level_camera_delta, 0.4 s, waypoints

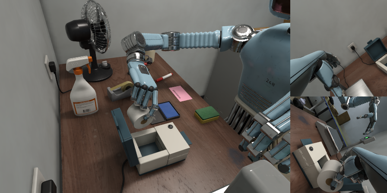R 5 409 444, -32 91 -26, 51 -7 -86, 31, tips 17 52 128, 16 128 128, 7 70 68, -10 64 58, -22 63 51. L 233 218 184, 0 100 0, 93 0 37, 108, tips 16 -23 126, 25 -155 127, 6 -155 127, -11 -156 122, -28 -156 103. Camera 572, 3 62 78, 100 -5 0

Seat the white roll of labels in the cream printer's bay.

R530496442506511503485t500513499i502477498m501499500r500500501l501499500 L500499500500500500500
